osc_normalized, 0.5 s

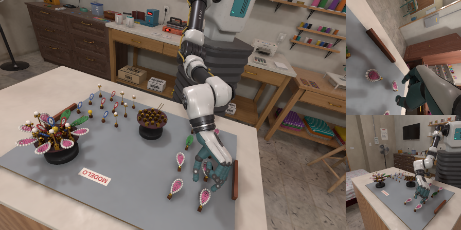R 659 -384 71, 37 -37 -85, 75 66 4, 22, tips 15 21 124, 15 72 126, 6 44 75, -10 40 67, -21 39 60. Base. Camera 852 -617 475, -71 36 -60, 33 93 16

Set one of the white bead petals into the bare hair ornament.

[0.086, 0.028, -0.094, -0.032, -0.048, 0.062, 0.55, 0.000, 0.000, 0.000, 0.000, 0.000, 0.000, 0.000, 0.000, 0.000, 0.000, 0.000, 0.000, -0.002, 0.000, -0.008, 0.000, 0.000, 0.000]
